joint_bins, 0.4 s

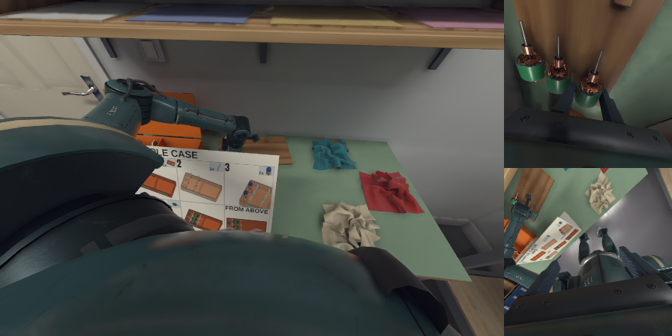R joints 159 4 -106 71 -22 105 -113, 287 24 602, 0 0 -100, 0 -100 0, 110. L joints 76 57 -106 90 61 -76 -5, 456 425 37, 3 40 -92, -74 -61 -29, 43. Torso joints 469. Base. Head 35 50. Camera 92 44 573, 53 37 -77, 58 -82 0

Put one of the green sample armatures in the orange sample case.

128 128 128 128 128 128 128 255 129 130 129 131 128 127 128 78 128 128 128 128 128 128
